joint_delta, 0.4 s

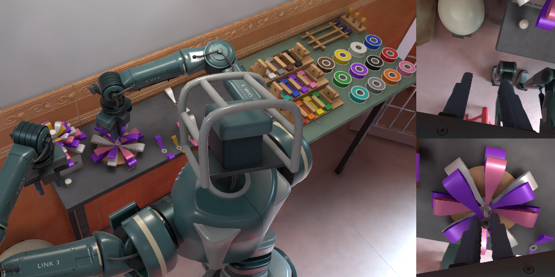R joints 109 3 -106 81 -68 79 -130, 450 51 868, 0 0 -100, 40 -92 0, 13. L joints 131 73 -109 123 -69 100 -133, 340 305 949, 1 0 -100, -6 -100 0, 35. Torso joints 254. Base. Camera -297 422 1943, 42 -44 -79, -61 -78 11

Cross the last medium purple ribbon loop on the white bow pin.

R474497484506478475507499 B500500500
